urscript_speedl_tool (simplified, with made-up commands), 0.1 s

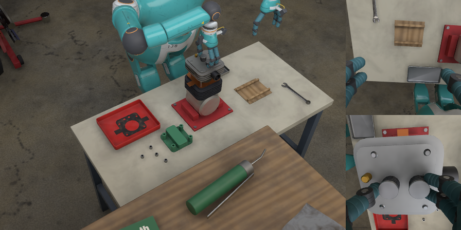R 129 1066 1249, -2 100 5, 55 5 -84, 56, tips 0 -38 146, 12 36 146, -12 35 147. L 390 1024 1401, 0 100 -1, -84 0 -55, 103, tips 0 61 145, 12 -60 147, -12 -59 147. Base. Camera 1374, 0 75 66, 100 1 0

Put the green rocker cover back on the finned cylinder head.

right: speedl(in_tool([-0.002, 0.003, 0.029, 0.00, 0.00, 0.00]), a=5)
right: rq_move(171)
right: set_thumb([0.000, 0.000, 0.000])
right: set_index([0.000, 0.000, 0.000])
right: set_middle([0.000, 0.000, 0.000])
left: speedl(in_tool([0.000, 0.000, 0.000, 0.00, 0.00, 0.00]), a=5)
left: rq_move(46)
left: set_thumb([0.000, 0.000, 0.000])
left: set_index([0.000, 0.000, 0.000])
left: set_middle([0.000, 0.000, 0.000])
set_base([0.000, 0.000, 0.00])
